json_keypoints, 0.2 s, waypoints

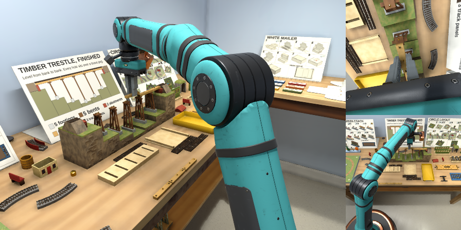R 799 330 159, 0 0 -100, 59 80 0, 13. Base. Camera -134 241 445, 92 -6 -38, -7 -100 -1
{"arm": {"points": [798.9, 330.0, 278.8, 789.0, 316.4, 158.8, 808.7, 343.1, 158.8]}, "base": [0.0, 0.0, 0.000]}

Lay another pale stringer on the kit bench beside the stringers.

{"arm": {"points": [798.9, 330.0, 281.9, 790.4, 318.1, 161.9, 807.7, 341.6, 161.9]}, "base": [0.1, -0.1, 0.000]}
